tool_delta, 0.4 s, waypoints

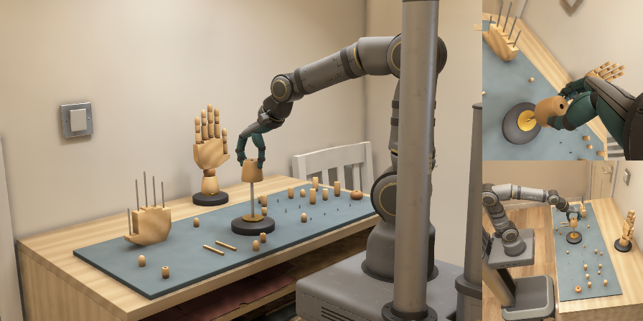R 17 293 1325, -1 100 1, -71 -1 70, 37, tips 13 14 104, 20 64 105, 5 64 105. Base. Camera 474, -1 21 98, 100 3 0

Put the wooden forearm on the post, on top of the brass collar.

R500499559500500500485t501521496i499489498m500489497 B500500500
